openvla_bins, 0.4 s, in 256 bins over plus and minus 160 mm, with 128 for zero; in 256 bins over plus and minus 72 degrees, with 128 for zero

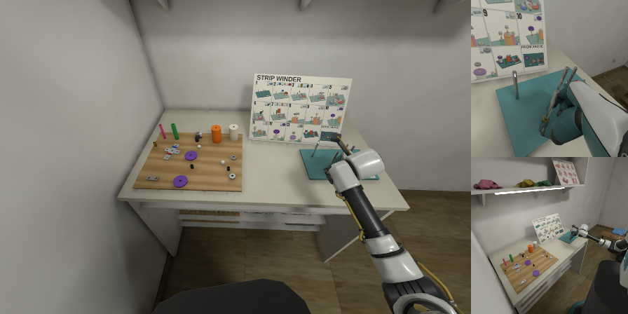R 371 36 720, -27 39 88, 77 -46 44, 13, tips 15 27 124, 15 68 125, 7 43 69, -10 40 63, -21 39 57. Base. Head -8 43. Camera 598, 0 -69 -72

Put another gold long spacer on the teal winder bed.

128 93 91 128 128 128 36 128 128 128 128 128 128 128 128 130 128 128 130 128 128 129 128 128 128 128 128
